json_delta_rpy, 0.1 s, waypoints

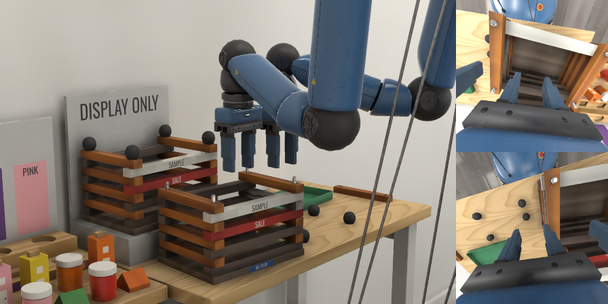R 387 -15 989, 0 0 -100, 8 100 0, 46. L 398 120 1001, 0 -1 -100, 5 100 -1, 46. Base. Camera -595 1233 1323, 66 -72 -19, -74 -68 -1

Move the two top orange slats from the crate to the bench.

{"right": {"position": {"x": -15.3, "y": 49.0, "z": -0.6}, "rotation": {"roll": 0.0, "pitch": 0.2, "yaw": -1.4}}, "left": {"position": {"x": -2.5, "y": 95.2, "z": -0.5}, "rotation": {"roll": 0.3, "pitch": 0.4, "yaw": -1.2}}, "base": {"forward": -0.4, "left": -0.6, "turn_left": 0.0}}
